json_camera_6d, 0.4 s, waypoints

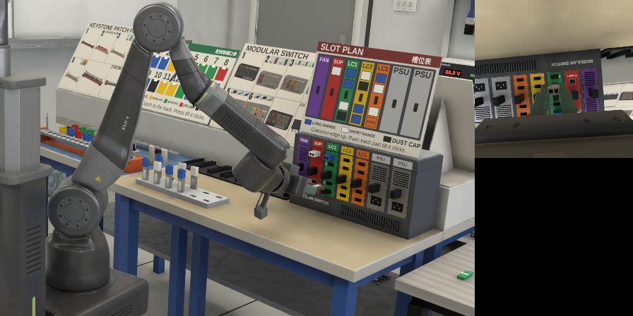R 172 76 1780, 61 21 77, -74 -21 64, 18. Base. Camera 574, 7 -97 -24
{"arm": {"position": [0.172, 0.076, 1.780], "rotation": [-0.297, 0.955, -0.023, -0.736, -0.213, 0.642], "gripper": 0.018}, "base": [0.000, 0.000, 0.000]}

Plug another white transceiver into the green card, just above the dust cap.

{"arm": {"position": [0.179, 0.074, 1.788], "rotation": [-0.296, 0.955, -0.023, -0.736, -0.213, 0.642], "gripper": 0.000}, "base": [0.000, 0.000, 0.000]}
